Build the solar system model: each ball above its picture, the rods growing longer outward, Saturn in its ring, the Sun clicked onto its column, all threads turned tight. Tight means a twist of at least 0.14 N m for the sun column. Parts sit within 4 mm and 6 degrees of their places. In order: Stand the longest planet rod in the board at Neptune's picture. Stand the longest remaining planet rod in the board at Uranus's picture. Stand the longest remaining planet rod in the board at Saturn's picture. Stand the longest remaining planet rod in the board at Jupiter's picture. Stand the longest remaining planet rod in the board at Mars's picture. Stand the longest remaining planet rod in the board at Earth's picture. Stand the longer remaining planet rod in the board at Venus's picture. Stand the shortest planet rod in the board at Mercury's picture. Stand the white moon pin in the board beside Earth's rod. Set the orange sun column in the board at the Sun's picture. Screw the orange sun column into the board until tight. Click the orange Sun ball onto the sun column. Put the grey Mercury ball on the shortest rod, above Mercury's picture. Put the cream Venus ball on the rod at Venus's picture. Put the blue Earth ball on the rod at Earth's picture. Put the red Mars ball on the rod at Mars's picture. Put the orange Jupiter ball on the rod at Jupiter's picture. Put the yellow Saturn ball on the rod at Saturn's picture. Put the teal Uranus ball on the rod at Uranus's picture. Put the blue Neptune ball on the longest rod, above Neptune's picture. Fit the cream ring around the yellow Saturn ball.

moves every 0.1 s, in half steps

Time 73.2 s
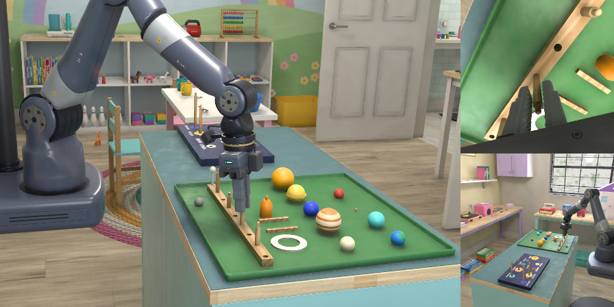C517 R509619538509600497539500592012e445506565

hold
hold
hold
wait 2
R498488499
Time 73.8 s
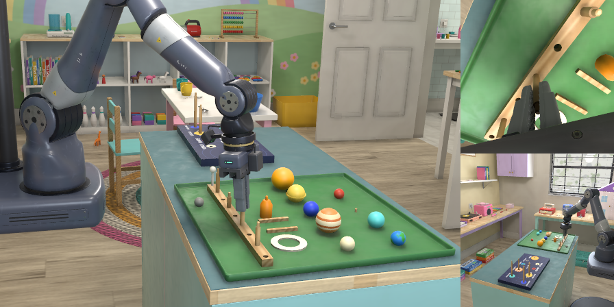C517 R509619538508600497539500592009e445506565

R498478499
R498466499
R499456502
R497442515
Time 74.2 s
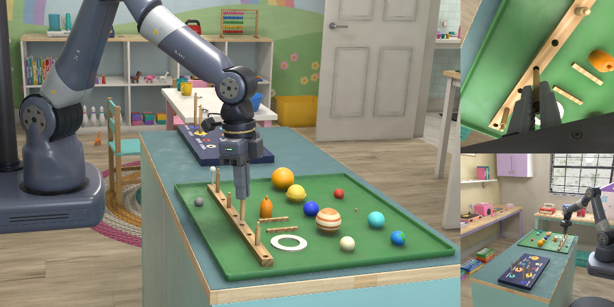C517 R509611538509600497539500592009e442504566

R494434532
R488440559
R484452583
R483468592500494500500
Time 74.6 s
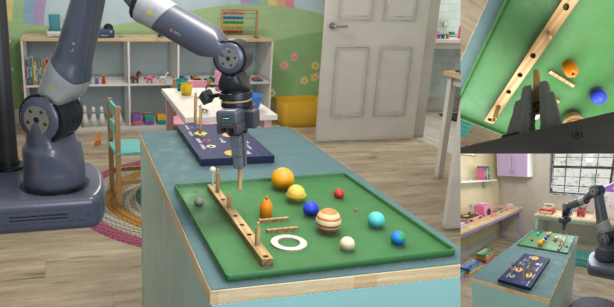C517 R507599553509600496538500592009e433498574

R484484587500484500500
R487492579502474501500
R487496575502468501500
R487500579500466500500
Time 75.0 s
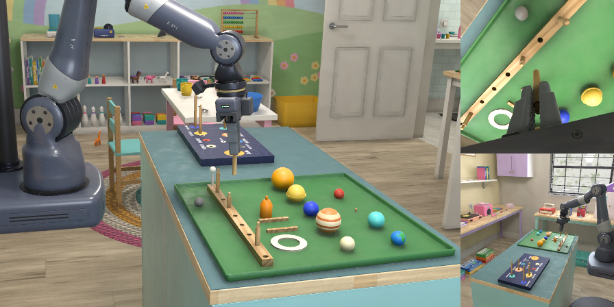C517 R504598570509600498519500598009e428496580

R484502590500466500500
R482504598502468501500
R481506602502472501500
R482508605500474500500
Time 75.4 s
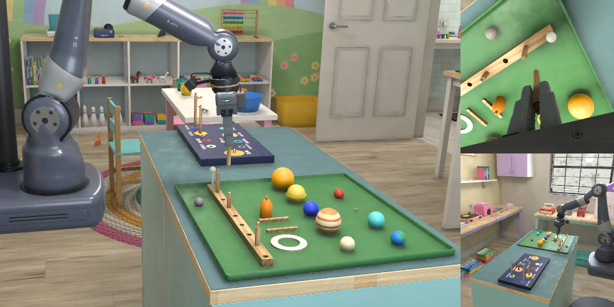C517 R501599592509600500496501600009e425495586

R482508605501474498500
R480510604503474499500
R482510605502476501500
R482508605502476501500
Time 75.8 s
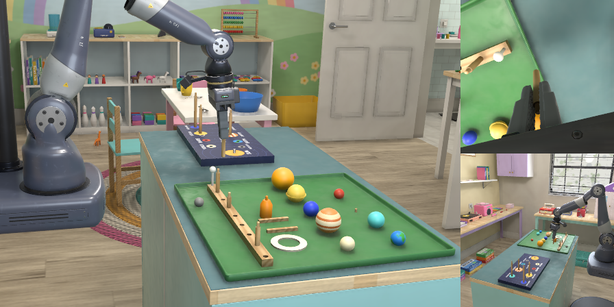C517 R498601615509600501477501597009e425495592

R482508605502476501500
R480508604503476499500
R482510605503474499500
R480510604500474500500
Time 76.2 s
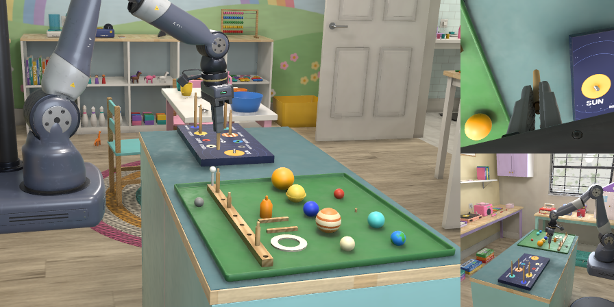C517 R494603638508600504459500591009e427497600

R482508605500474500500
R481508602502476501500
R480508604502476501500
R481508602502476501500
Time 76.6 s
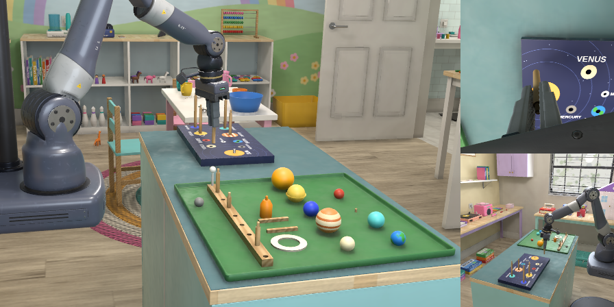C517 R490605661507600505443500582009e431501611

R481508602503474499500
R481508602503474499500
R481508600500472500500
R484508583500470500500
